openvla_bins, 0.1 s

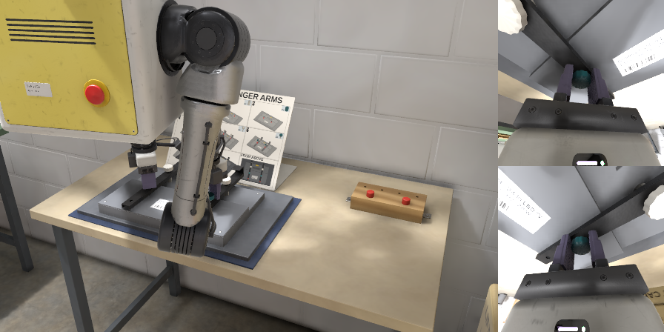R -110 81 1272, 1 89 45, 78 -28 55, 27. L -291 44 1347, 1 89 45, 27 43 -86, 27. Base. Camera 1531, -1 -89 -45

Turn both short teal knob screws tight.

128 128 128 128 128 128 115 128 128 128 128 129 128 115 128 128 128
